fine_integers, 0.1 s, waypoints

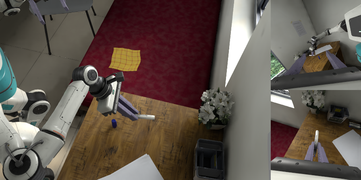R 480 -445 88, 46 -33 -82, -58 -82 1, 15. L 373 -17 291, -1 -99 -13, -96 5 -26, 91. Camera 270 -845 908, 27 50 -82, 87 -49 -1
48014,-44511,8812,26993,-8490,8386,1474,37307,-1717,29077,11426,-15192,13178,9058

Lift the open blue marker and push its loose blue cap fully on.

46677,-42203,12020,27721,-6430,8705,0,38631,-6305,28831,10431,-16651,13642,4373
